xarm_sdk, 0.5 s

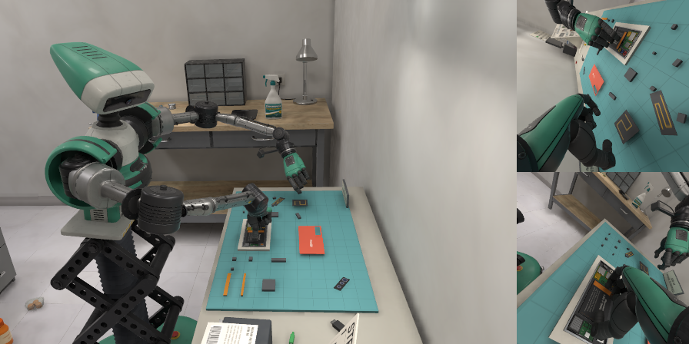R 469 -16 21, 1 1 -100, -1 100 1, 28, tips 16 18 106, 16 77 109, 7 43 74, -10 40 66, -21 39 59. L 626 212 69, 44 0 -90, 0 100 0, 31, tips 16 -15 108, 16 -79 109, 6 -43 74, -10 -40 66, -21 -39 59. Base. Camera 583 -1165 752, -8 91 -40, 100 6 -4
right.set_servo_cartesian([469.1, -16.4, 20.9, 179.7, 0.4, -179.6])
right.set_gripper_position(244)
right.move_thumb(15.7, 17.5, 106.3)
right.move_index(15.9, 76.8, 108.5)
right.move_middle(6.5, 43.4, 74.0)
right.move_ring(-9.9, 40.5, 65.8)
right.move_little(-20.9, 38.9, 59.4)
left.set_servo_cartesian([625.5, 211.7, 69.2, -180.0, 26.2, 179.9])
left.set_gripper_position(272)
left.move_thumb(16.0, -15.2, 108.3)
left.move_index(15.7, -78.7, 108.7)
left.move_middle(6.5, -43.2, 73.9)
left.move_ring(-10.3, -40.3, 66.0)
left.move_little(-21.2, -39.3, 59.2)
base.move(0.0, 0.0, 0.0)

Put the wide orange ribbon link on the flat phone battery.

right.set_servo_cartesian([465.3, -32.9, 34.1, 179.7, 0.4, -184.6])
right.set_gripper_position(179)
right.move_thumb(16.7, 23.5, 106.3)
right.move_index(17.1, 68.9, 107.6)
right.move_middle(6.5, 43.7, 73.8)
right.move_little(-20.6, 38.9, 59.3)
left.set_servo_cartesian([625.4, 211.6, 69.1, -180.0, 26.2, 179.9])
left.set_gripper_position(274)
left.move_thumb(15.4, -14.5, 108.5)
left.move_index(15.7, -78.8, 108.7)
left.move_middle(6.5, -43.2, 74.0)
left.move_ring(-10.3, -40.7, 66.6)
left.move_little(-21.6, -39.0, 59.3)
